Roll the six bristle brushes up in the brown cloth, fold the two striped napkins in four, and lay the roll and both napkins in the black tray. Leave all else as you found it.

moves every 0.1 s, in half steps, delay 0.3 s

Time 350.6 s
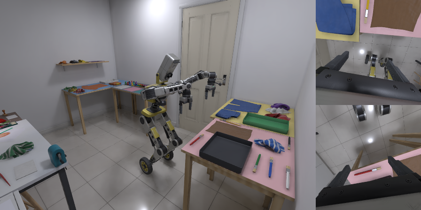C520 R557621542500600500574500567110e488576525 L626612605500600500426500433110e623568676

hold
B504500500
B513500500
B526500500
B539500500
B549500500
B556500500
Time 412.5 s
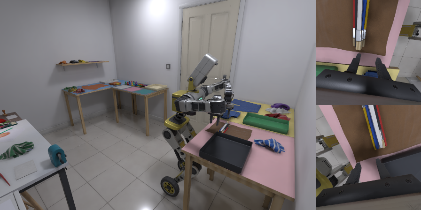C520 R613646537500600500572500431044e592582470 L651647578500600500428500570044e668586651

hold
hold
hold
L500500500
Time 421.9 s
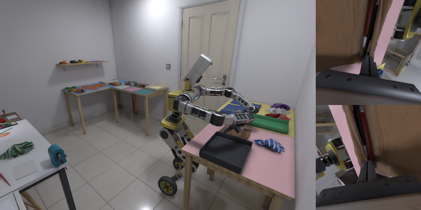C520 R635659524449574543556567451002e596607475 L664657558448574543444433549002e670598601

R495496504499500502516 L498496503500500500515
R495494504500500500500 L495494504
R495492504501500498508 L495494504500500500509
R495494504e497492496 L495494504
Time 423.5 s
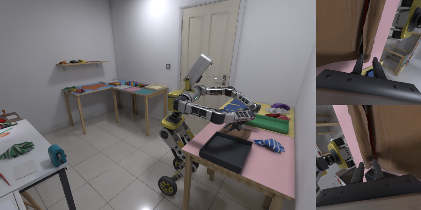C520 R637653522449574543556567451026e597604476 L666651556448574543444433549026e670594599

R524498481483500481500 L521502480484500480503
R523500479480500475500 L523504479480500475500
R523500479480500475505 L523504479480500475504
R523500479480500475500 L523504479479500477500e502476524
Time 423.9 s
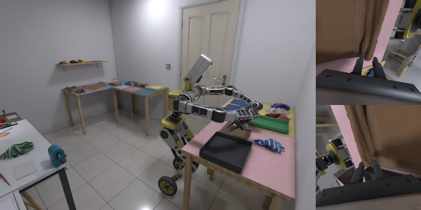C520 R642651518454580538561559447026e598600477 L671650553454581538439441553027e669591597

R525500480480500475500 L523504479479500477500
R525500480480500475500 L523502479480500475500
R524500477479500477503 L524502477480500475503
R524500477481500478500 L524502477480500475500
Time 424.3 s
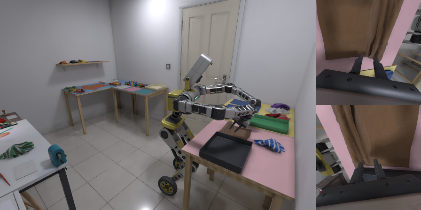C520 R647651514471593524570538440031e596595474 L676651548471593524430462561031e670586602

R526500478481500476500 L524500477479500477500
R527500476480500475500 L525500475479500477500
R524500477481500478500 L523500476482500479500
R514498487490500485500 L515500486489500487500e498488508
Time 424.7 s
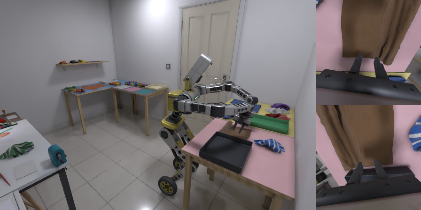C520 R653651509489599509575515436034e594591472 L681651543489599509425486565034e670584607

R505500496497500494503 Le498490503
hold
L500502500500500500500
hold
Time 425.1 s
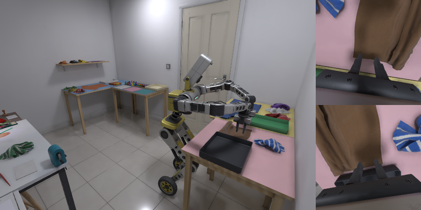C520 R656651505500600500576500435037e593589471 L684651539499600500424500565034e670582609

hold
hold
R511522488 L514522487
R522542478499500502497 L527542472
R522546478 L527546472
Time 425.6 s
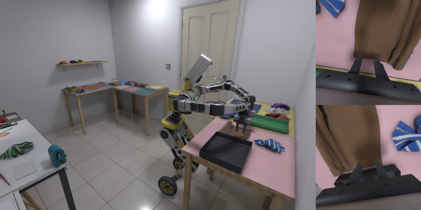C520 R656651505500600500576500435037e593589471 L685651539500600500424500565034e670582609

R516536484 L520538481
R509530492 L510530490
R504526497 L505526496
R501522498 L501522498
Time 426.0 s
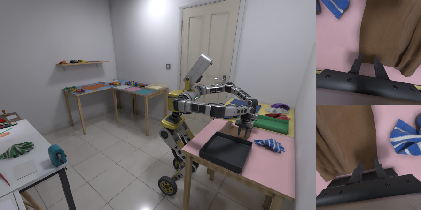C520 R660659501499600500576501435034e595595473 L689659535499600500424499565034e670589602

R501518498 L500518500
R500514500 L500514500
R502510501 L500510500
hold
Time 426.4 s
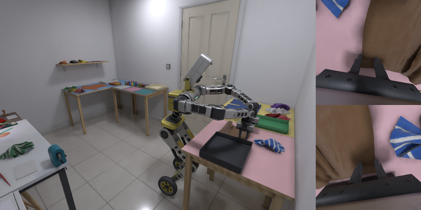C520 R661665500499600500576500435034e595597474 L690665534499600500424500566034e670592600

hold
hold
R497504501 L498504503
R494504503500500500495 L495504504500500500494
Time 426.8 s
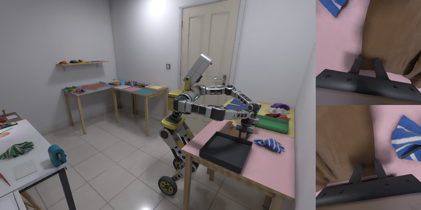C520 R661666501500600500576500435034e596598474 L690666534500600500424500565034e670592600

R493504505 L494504506
R494504503502500501490 L494504506502500501495
R496504503 L495504504
R495504504500502500497 L495504504500500500495
R494504503 L495504504
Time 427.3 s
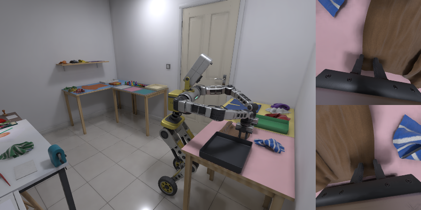C520 R660666501500600500576500435022e595598473 L690666534500600499424500565024e670592601

R494504503500500500494 L495504504502500501495
L495504504
R496504503501500503497 L495504504502500501496
hold
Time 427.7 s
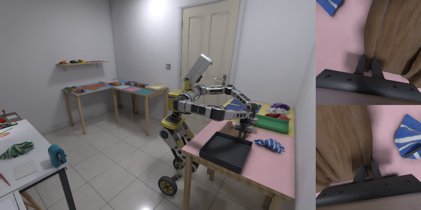C520 R659666502501600500576499435013e594598473 L689666535500600499424501565014e671592602

R496504503 L498504503
R496504503500500500497 L498504503500500500497
L498504503
R497504501
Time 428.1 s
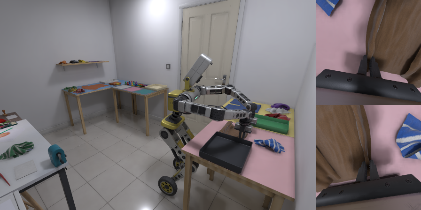C520 R659666502500600500576500435010e595597473 L688666535500600500424500565009e671591602

hold
hold
hold
L498504503
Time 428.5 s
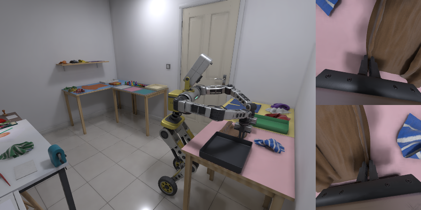C520 R659666503500600500576500435007e594597472 L688666536501600500424501565006e671591603

hold
hold
hold
hold
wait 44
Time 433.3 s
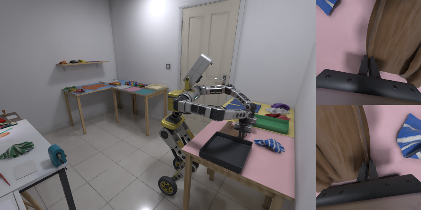C520 R659666503500600500576500435007e594597472 L688666536501600500424501565006e671591603

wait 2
R494484503 L495484504e499484502
R490462506e496474495 L492464507e499474511
R489450508e493466496 L490452510e500472516
R487452511 L486452513e499470518
R483450514 L483450514
R480448516 L480448516
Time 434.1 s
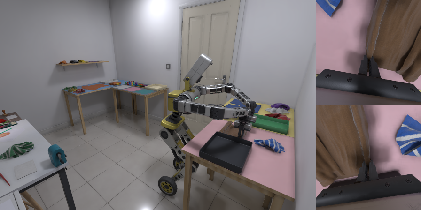C520 R657659504500600500576500435007e593593472 L686660537500600500424500565006e671587605

R475450520 L477450521
R470454524 L470454524
R465460529498500499500 L465458529498500499500
R462464531497500496500 L461464533497500498500e493470544
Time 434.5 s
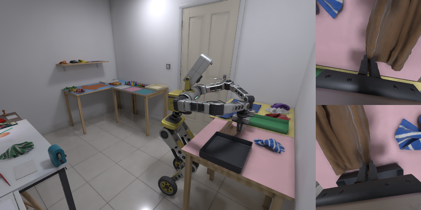C520 R652648508500600500576500435007e591587470 L682648541500600500424500565006e670580611

R457472535496500495500 L457472535496500495500
R453480538496500495500 L453480538496500495500
R452492540496500495500 L452494540496500495500
R451504541494500494500 L451504541495500493500
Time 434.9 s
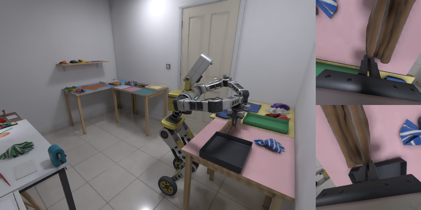C520 R644640515503600498576496435007e588581469 L673640548503600497424504565006e669574621

R452512540493500492500 L452510540495500493500
R456516537495500493500 L456516537495500493500e493496537
R463518530496500495500 L464520530494500494500e493498528
R471522523496500495500 L471522523496500495500
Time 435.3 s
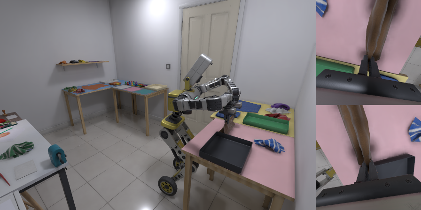C520 R633640524508599493575489435007e587579469 L662640557508599493425511565006e668573631

R478526519496500495500 L476524519496500495500
R480528516496500495500 L480528516496500495500
R482530515496500495500 L482530515496500495500
R483530514496500495500e514500512 L486530513497500496500
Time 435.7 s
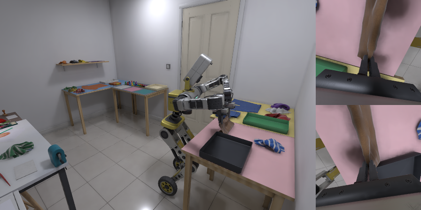C520 R626645529513599490575484436007e589579471 L655645563513599489425517564006e667574636

R487528511497500496500 L487528511497500496500
R488526509497500496500 L487526511497500496500
R488526509497500496500 L490526510497500496500
R491526508497500496500 L491526508497500496500
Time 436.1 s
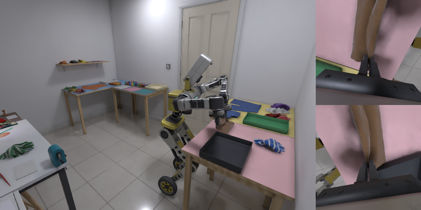C520 R623651532516598487574479436007e592579473 L652652565516598486426521564006e668577637

R493524508497500496500 L492526507497500496500
R494522506497500498500 L494524506497500496500
R496514503498500499500 L496514503
hold
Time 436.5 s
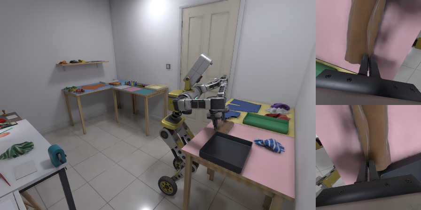C520 R621657534519597485573475437007e595582475 L650657567519597484427525563006e668580637

hold
hold
R496506503 L498504503
R493512505 L494510506
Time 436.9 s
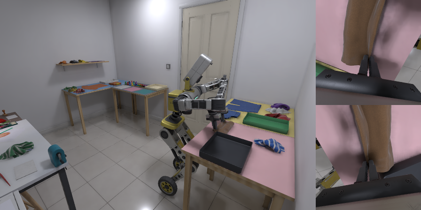C520 R620659534520597484573475437007e596583476 L649659568520597484427526563006e669581637

R492514507 L492514507
R492514507 L492514507
R492514507 L492514507
R492512507 L492512507
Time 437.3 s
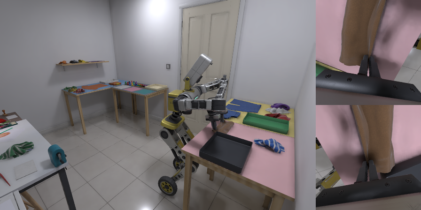C520 R619661535520597484573475437007e597584477 L648661569520597484427526563006e669582637

L495508504
hold
hold
hold
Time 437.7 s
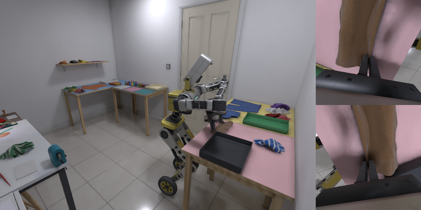C520 R617663537520597484573475437007e598586478 L647663570520597484427526563006e670584637

hold
R500500500500500500505 L499500502500500500503e500492500
R499500502500500500509 L499498502500500500510
R496498503 L497498501
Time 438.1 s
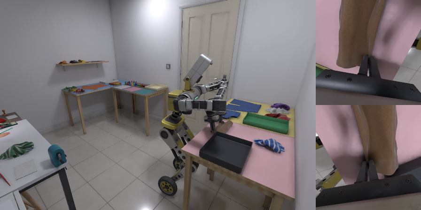C520 R617663537520597484573475437007e598586478 L647664570520597484427526563006e670584637

R496498503500500500508 L497498501500500500508
R499498502 L497496501
R499498502 L499496502
L499498502
